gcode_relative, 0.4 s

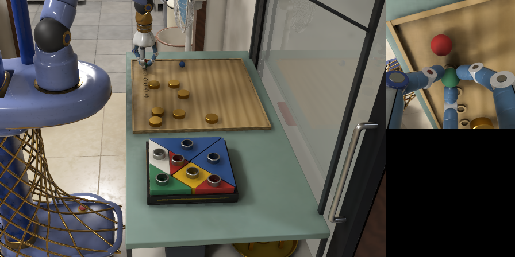R 356 319 874, 0 0 -100, 73 -68 0, 18, tips 0 -17 145, 15 9 145, -15 9 145. Base. Camera 311 -1436 1796, 12 81 -58, 99 -11 5

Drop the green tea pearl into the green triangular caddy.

G91 G1 X1.9 Y-51.9 Z28.0 A0.0 B0.0 C0.0 S3.5
